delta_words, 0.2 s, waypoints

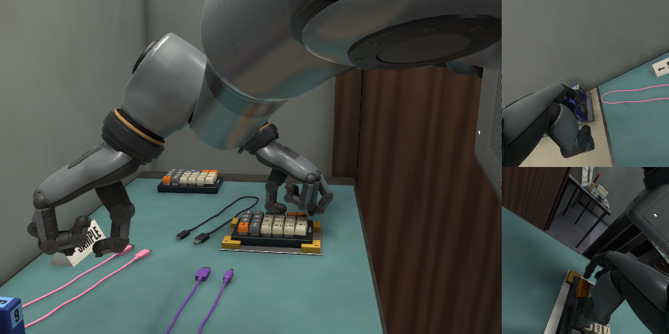R 79 314 844, 0 100 -1, 95 0 -31, 21, tips 16 20 107, 26 72 109, 6 44 66, -13 41 59. L -184 239 517, -1 100 0, 99 1 16, 9, tips 17 -28 108, 26 -64 109, 6 -44 74, -13 -40 67. Camera 348, 0 26 97, 100 0 0

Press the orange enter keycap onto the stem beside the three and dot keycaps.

R right 0 open 3t500498500i500500500m500500500r500500500 L open 1t500500500i500501500m500500500r500500499
